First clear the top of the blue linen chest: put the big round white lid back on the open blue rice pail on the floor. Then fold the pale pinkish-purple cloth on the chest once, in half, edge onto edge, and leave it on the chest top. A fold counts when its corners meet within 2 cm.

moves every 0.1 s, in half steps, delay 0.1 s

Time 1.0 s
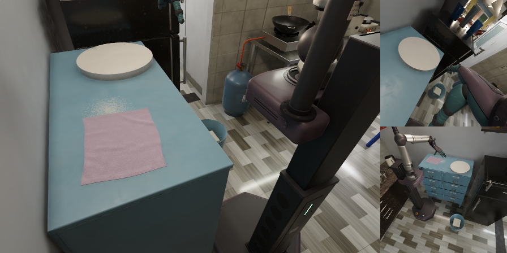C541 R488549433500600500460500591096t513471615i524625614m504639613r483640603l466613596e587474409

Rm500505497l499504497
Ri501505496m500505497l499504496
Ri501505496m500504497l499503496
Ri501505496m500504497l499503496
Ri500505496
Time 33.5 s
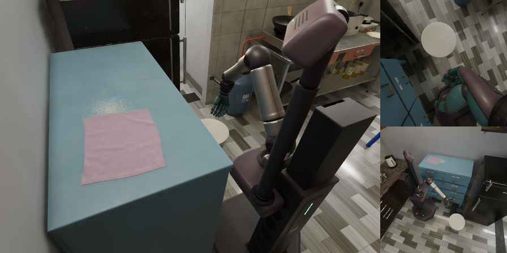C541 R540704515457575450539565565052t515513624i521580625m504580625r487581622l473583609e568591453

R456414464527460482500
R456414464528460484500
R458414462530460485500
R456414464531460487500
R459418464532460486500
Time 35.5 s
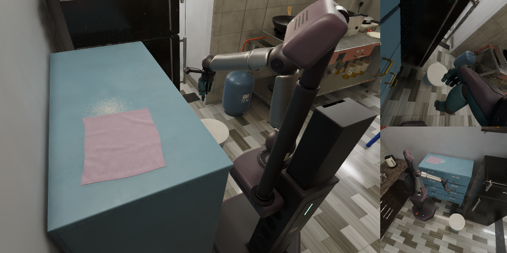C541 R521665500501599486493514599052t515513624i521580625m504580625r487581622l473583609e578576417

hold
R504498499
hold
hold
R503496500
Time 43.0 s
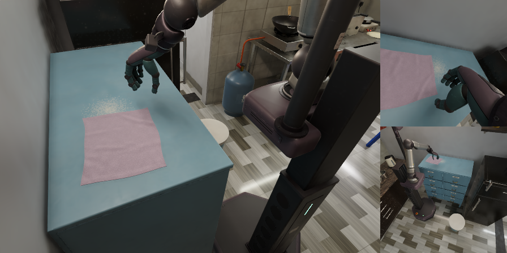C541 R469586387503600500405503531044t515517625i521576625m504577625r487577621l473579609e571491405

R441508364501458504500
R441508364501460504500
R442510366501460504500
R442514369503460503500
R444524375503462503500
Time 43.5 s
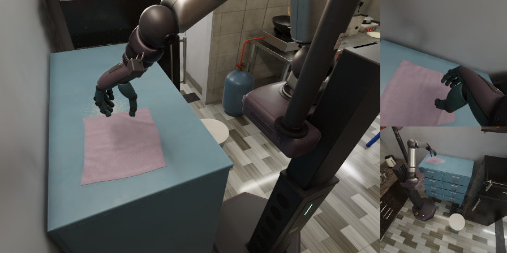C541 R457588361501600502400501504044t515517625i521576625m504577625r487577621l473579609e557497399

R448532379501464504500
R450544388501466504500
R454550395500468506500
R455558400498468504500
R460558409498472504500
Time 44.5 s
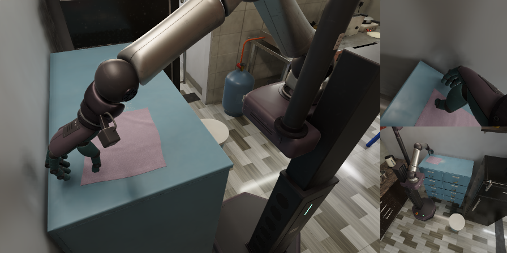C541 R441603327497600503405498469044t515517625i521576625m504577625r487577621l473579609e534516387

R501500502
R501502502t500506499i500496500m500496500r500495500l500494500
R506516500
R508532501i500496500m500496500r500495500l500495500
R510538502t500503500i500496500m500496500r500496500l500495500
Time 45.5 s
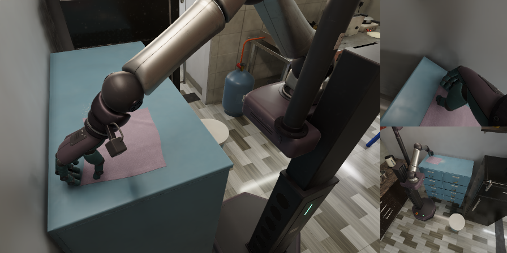C541 R443609328496600502405497469026t515526624i521567625m504567625r487567621l473566609e534517385

R511504504i500496500m500496500r500496500l500495500
R511504504t500502500i500496500m500496500r500496500l500495500
R512504505t500501501i500496500m500496500r500496500l500495500
R512504505t500496501i500496500m500496500r500496500l500495500
R514504504i500496500m500496500r500496500l500495500
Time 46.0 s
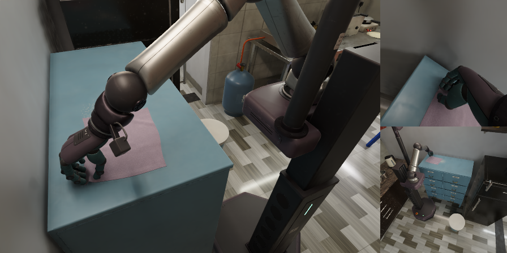C541 R444609328496600502405497469014t515532623i521561625m504561625r487560621l472558609e534516385

R514504504i500496500m500496500r500496500l500495500
Ri500496500m500495500r500495500l500495500
R511504504i500495500m500495500r500495500l500495500
Ri500495500m500495500r500495500l500496500
R508500504i500495500m500495500r500495500
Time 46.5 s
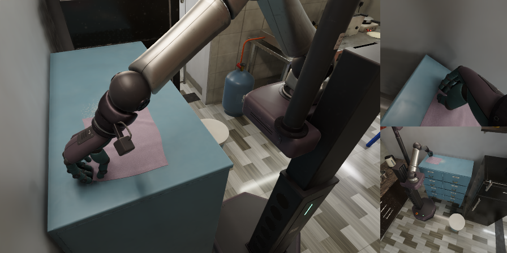C541 R446609329496600502405497469009t515530623i521555625m504554625r487553621l472551609e536515385

R510482505i500495500m500495500r500495500
R512458505i500495499m500495500r500496500
R519434507499500498500t500504500i500498499m500499500
R532418510t501511498i500496499m500499499
R551414514t501517496i499495498m500498498
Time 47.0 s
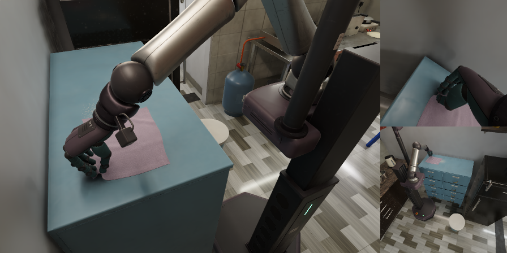C541 R448603329497600502405498469004t515529624i521548625m504548625r487547622l472549609e538512387

R569416520499500498500t501515496i499494498m501497498
R590428526497500497500t500501502i500499500m500499501
R607442530t500500502i501499500
R618468534499500496500t500502501i500502500m500504501r500504500l500504500
R622494536t500506500
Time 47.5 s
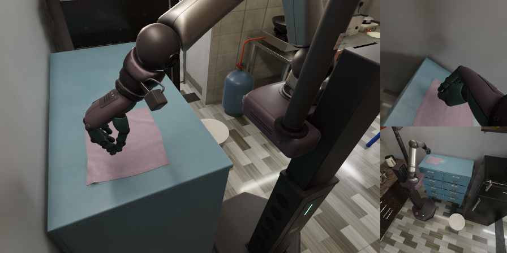C541 R463589333498600501405498469000t515537625i521548625m504547625r487547622l472549609e551501394

R597512528499500496500t500506500i500502500m500503500r500503500
R560514518t501503499i500498500m500500499
Rt501503498
Rm500499500
R504500502500500500500
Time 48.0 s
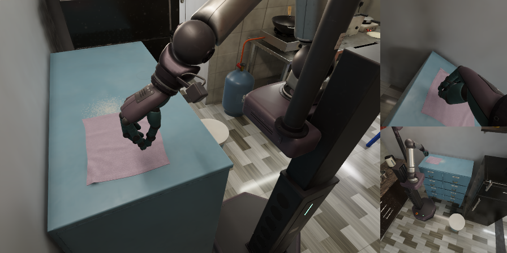C541 R477590338500600500405500469000t515540624i521551626m504550625r487551621l472553609e563494398

R504498502
hold
hold
R476504494t500502500i500499499m500501500r500502500l500501500
R453510487501498502500t500493501i500509501m500511501r500509501l499508501
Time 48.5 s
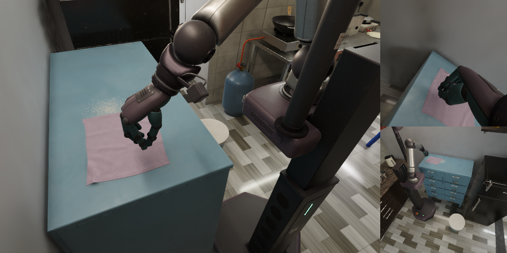C541 R477590338500600500405500469000t515540624i521551626m504550625r487551621l472553609e563494398

R434516480t500482501i501518501m500520501r500520501l499517501
R425518479501496502500t500478501i500521501m500523501r500523500l500520500
R427520478500496503500i499514499m500514499
R428522480501496504500t500492499i499510499m500509499l501509499
R431526480l500505499
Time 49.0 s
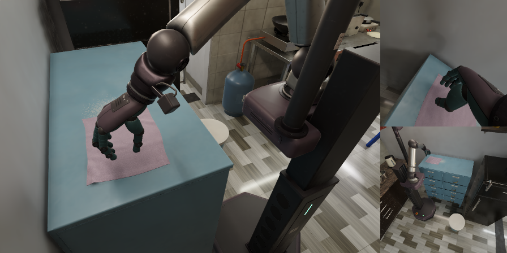C541 R463594333499600501406499467040t515518625i521572626m504574625r487576622l472575610e550501394

R434528480503498503500m500502500
R436532480501498502500l500502500
R438534482500496503500
R439534483500496503500
R443532485
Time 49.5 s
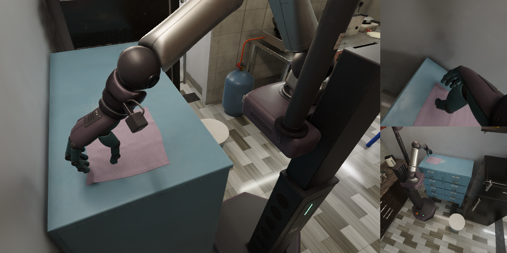C541 R451599330498600502406498465043t515518624i521576626m504576625r487577622l472579609e541508391

R458524488
hold
hold
hold
hold
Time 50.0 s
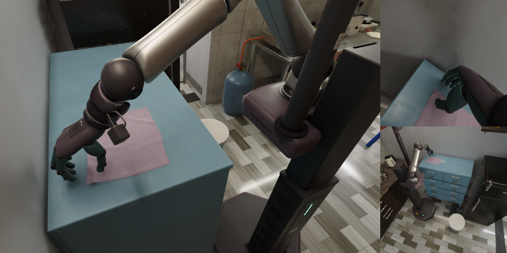C541 R444603328497600502407498464043t515518624i521576626m504576625r487577622l472579609e535515389

R501498502501500502500
hold
R504508502t500505500i500494500m500495500r500495500l500495500
R507522502
R510534505i500494500m500495500r500495500l500495500
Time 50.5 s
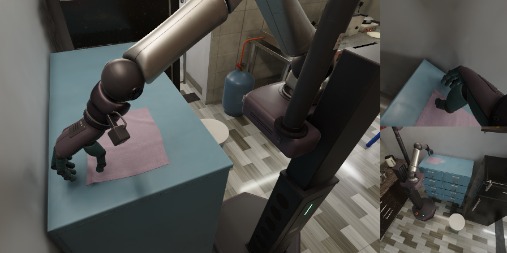C541 R444604328496600503407497464036t515521624i521572626m504572625r487573622l472575609e535515388

R510536505t500503500i500494500m500495500r500495500l500495500
R510528505t500503500i500494500m500495500r500495500l500495500
R511518504t500503500i500494499m500495500r500495500l500495500
R511508504t500503500i500494499m500495500r500495500l500495500
R512504505t500503500i500494500m500495500r500495500l500495500
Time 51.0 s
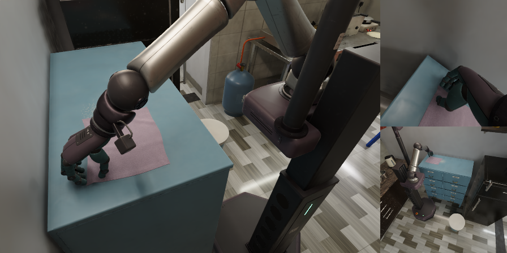C541 R445609328496600503407497464025t515525624i521564625m504566625r487566622l472569609e535515387

R511504507t500502500i500496500m500495500r500495500l500495500
R511504507t500502501i500496500m500495500r500495500l500495500
R512504505t500502501i500495500m500495500r500495500l500495500
R512504505t500502501m500495500r500494500l500494500
R511504504t500503501i500495500m500495500r500494500l500494500
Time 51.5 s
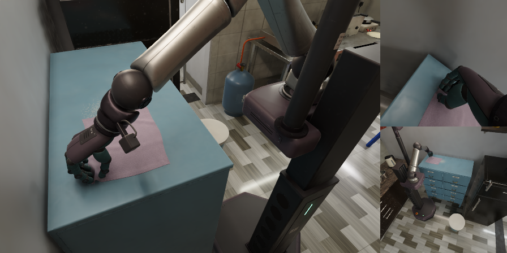C541 R447609329496600503407497464010t515532624i521556625m504558625r487559622l472561609e536514387

R511504504t500503501i500495500m500495500r500494500l500494500
R512504505t500503501i500495500m500495500r500494500l500494500
Rt500504500i500494499m500495500r500494500l500494500
R510504505t500505500m500494500r500495500l500495500
Rt500505500
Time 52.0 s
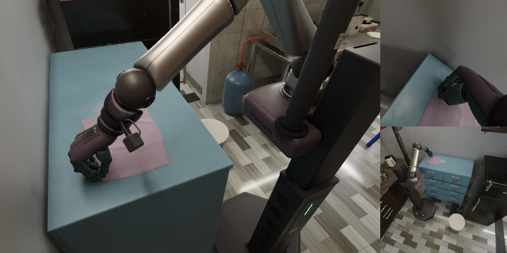C541 R448609329496600502407497464000t515537625i521552626m504552626r487549622l472551610e537513387

Rt500505498i500494498m500497498
Rt501512496i499490496m501495497
Rt502517494i499487495m501494496
Rt502518494i498488495
hold
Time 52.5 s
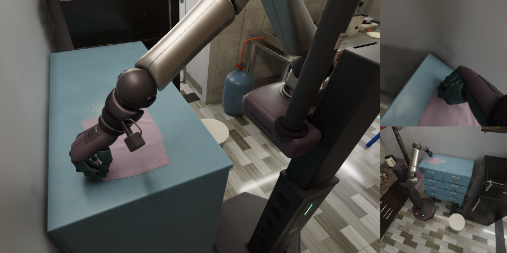C541 R449609330496600502407497464000t515539625i523551626m504550626r487547622l472549609e537513387

hold
Rm500494497
hold
R503496503
R507476505
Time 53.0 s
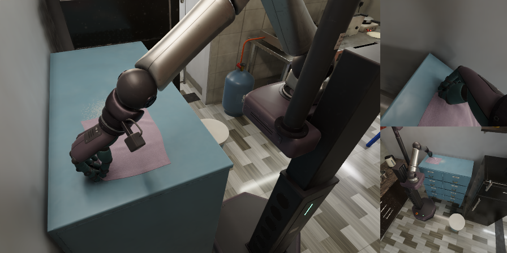C541 R449609329496600502407497464000t514539625i521551626m503550626r487547622l472549609e537513387

R514452507499500498500
R523428509
R537418513
R555414519499500498500
R573420525497500497500
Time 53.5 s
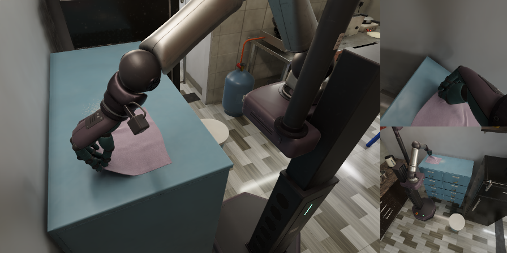C541 R453599331497600502407498464000t514539625i521551626m503550626r487547622l472549609e541508391

R594432534
R608450538
R617476540499500496500
R617504540
R610530538499500496500
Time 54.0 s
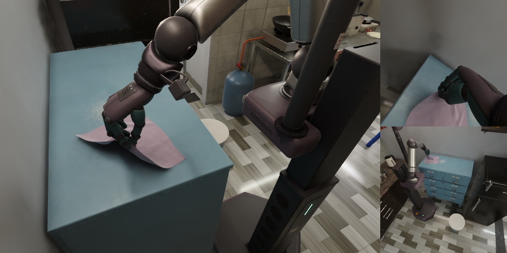C541 R471588337498600501406499465000t514539625i521551626m503550626r487547622l472549609e557497398

R590540532
R559534521
hold
hold
hold
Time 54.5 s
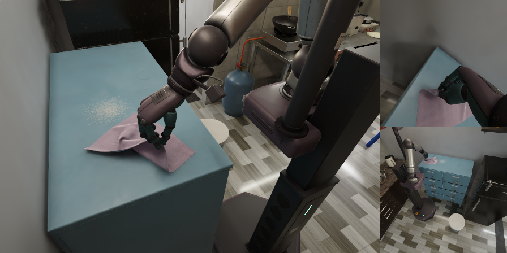C541 R485594342500600500406500465000t514539625i521551626m503550626r487547622l472549609e567492400

hold
hold
hold
hold
R501498502
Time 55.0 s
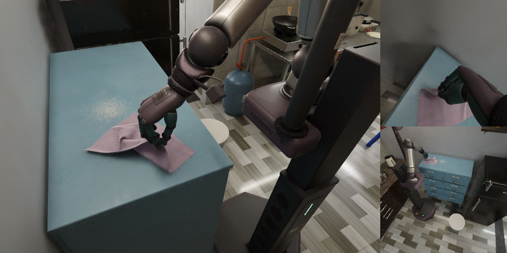C541 R485594342500600500406500465000t514539625i521551626m503550626r487547622l472549609e567492400

hold
hold
R493502535500492500500
R484506568500484500500
R478508597500480500500
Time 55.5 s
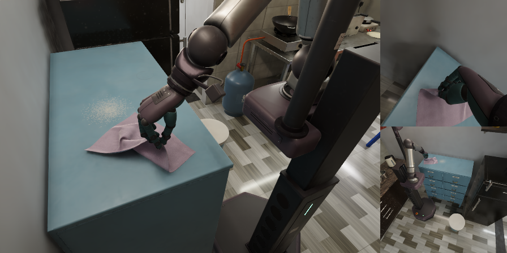C541 R484594344500600500407500463000t514539625i521551626m503550626r487547622l472549609e567492400

R475510607498476501500
R481512610498474501500
R492514609500472500500
R514518603500470500500
R537520594500468500500
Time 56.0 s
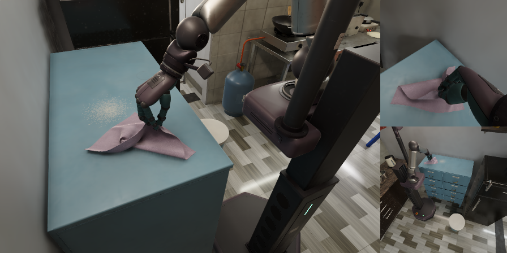C541 R480597364500600500415500448000t514539625i521551626m503550626r487547622l472549609e564494417

R565524574498466501500
R584526550498466501500
R591526512498470501500
R587526476500474500500
R573520441500480500500
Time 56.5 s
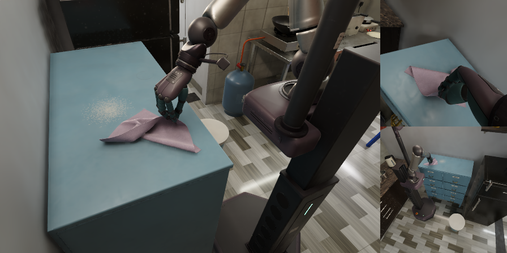C541 R495603374500600499429499430000t514539625i521551626m503550626r487547622l472549609e569497438

R558516423502484499500
R540508435
hold
hold
R505500496
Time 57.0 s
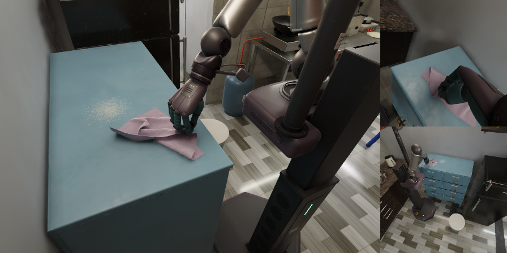C541 R502605364500600500434500425000t514539625i521551626m503550626r487547622l472549609e568496433

hold
hold
hold
R494464487498504501500
R487432475498510501500
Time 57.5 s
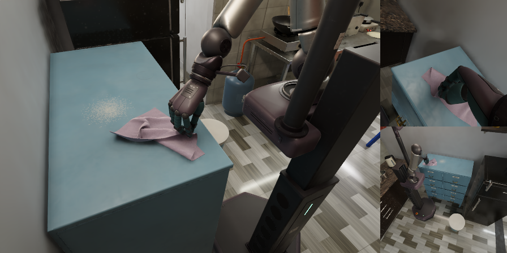C541 R502605364500600500434500425000t514539625i521551626m503550626r487547622l472549609e567496432

R476406460500514500500e542476462
R472400448500514500500
R463404437500514500500
R453414429500514500500
R444436424500514500500
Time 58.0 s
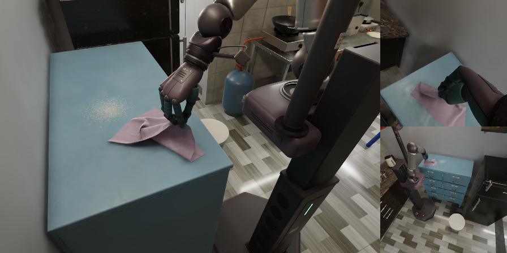C541 R496588355500600500428500431000t514539625i521551626m503550626r487547622l472549609e573492426

R439462421500514500500
R437494425500512500500
R440522432501512502500
R457550452
R476566471
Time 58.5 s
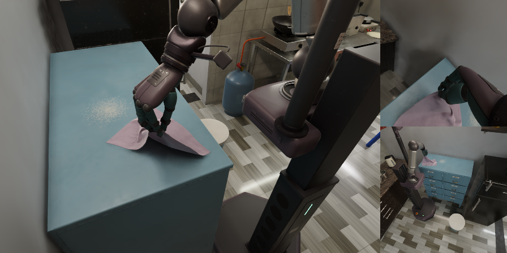C541 R484584341501600500422501437000t514539625i521551626m503550626r487547622l472549609e564494416

R493556488
R500534497498500501500
hold
hold
hold
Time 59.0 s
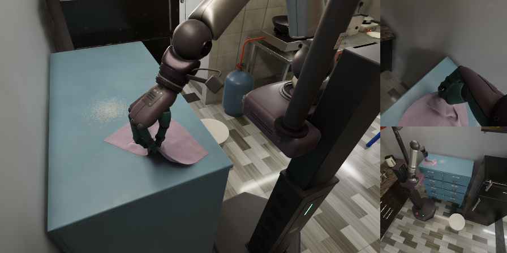C541 R482592338500600500421500438000t514539625i521551626m503550626r487547622l472549609e557496411

hold
R520508517500498500500
R538516536500496500500
R552522553500494500500
R557526559500494500500
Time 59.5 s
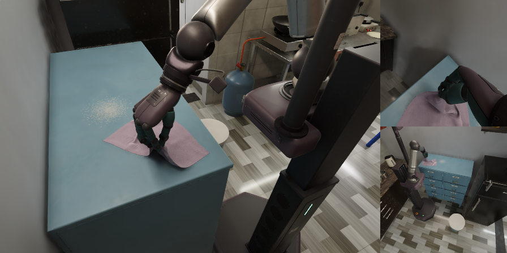C541 R485594341500600500422500437000t514539625i521551626m503550626r487547622l472549609e558496412

R557526562500494500500
R554528564500494500500
R553528566500494500500
R551528564500494500500
R553526557500492500500
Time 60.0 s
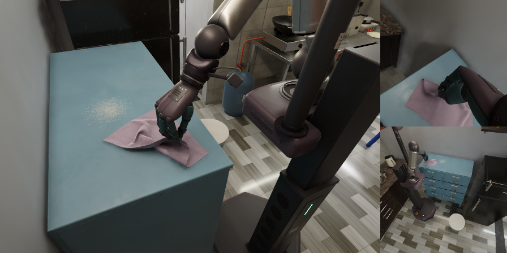C541 R496600354500600500425499434000t514539625i521551626m503550626r487547622l472549609e567493421

R557526549
R562524539500492500500
R561520529
R548514520500494500500
hold
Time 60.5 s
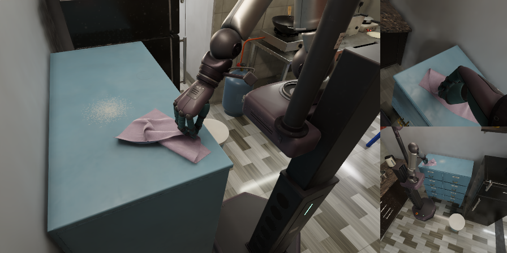C541 R506604361500600500428499431000t514539625i521551626m503550626r487547622l472549609e571493427

hold
R504500502502500499500
hold
hold
hold
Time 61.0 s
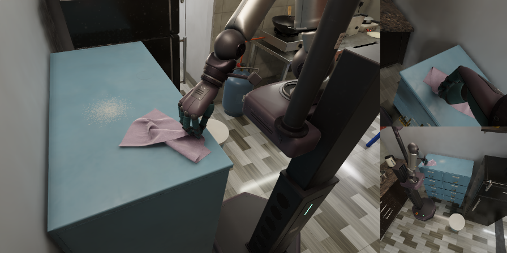C541 R508605362500600500428500430000t514539625i521551626m503550626r487547622l472549609e573493428

R491468484500502500500
R480438464500506500500
R465418443500508500500
R455416431500510500500
R444428421500510500500
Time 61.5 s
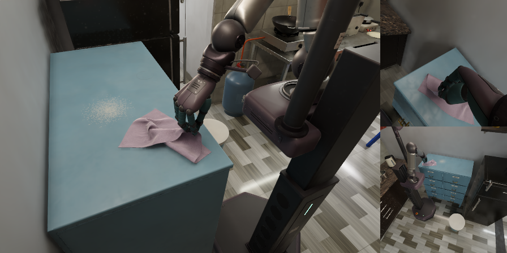C541 R505596357500600500426500432000t514539625i521551626m503550626r487547622l472549609e575491425

R436442418498510501500
R429468416498510501500
R426492418498510501500
R426520424500510500500e408532447
R426540431501510502500e407536442
